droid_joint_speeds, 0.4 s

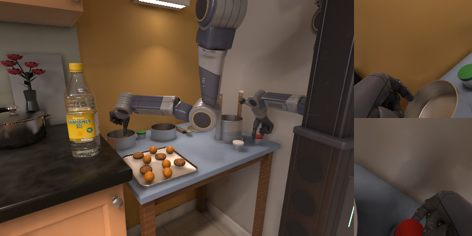R joints 2 -4 -10 93 -31 -81 91, 393 -245 35, 8 13 -99, 23 -97 -11, 31, tips 15 14 124, 15 78 125, 6 44 74, -10 40 66, -21 39 60. L joints 1 18 49 76 35 -50 -62, 543 430 112, 37 4 -93, -92 -10 -38, 45, tips 15 -6 124, 15 -88 125, 6 -44 74, -10 -40 66, -21 -39 60. Torso joints 697. Base. Camera -395 501 403, 91 -33 -26, -35 -94 0

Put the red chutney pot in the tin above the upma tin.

[0.00, -0.04, 0.02, 0.26, 0.02, -0.06, -0.33, 0.84, -0.001, 0.010, -0.001, -0.001, -0.009, -0.001, 0.000, 0.000, -0.009, 0.000, 0.000, -0.007, 0.001, 0.000, -0.007, 0.00, 0.00, 0.00, 0.00, 0.00, 0.00, 0.00, 0.53, 0.000, 0.000, 0.000, 0.000, 0.000, 0.000, 0.000, 0.000, 0.000, 0.000, 0.000, 0.000, 0.000, 0.000, 0.000, 0.000, 0.000, 0.000, 0.000]
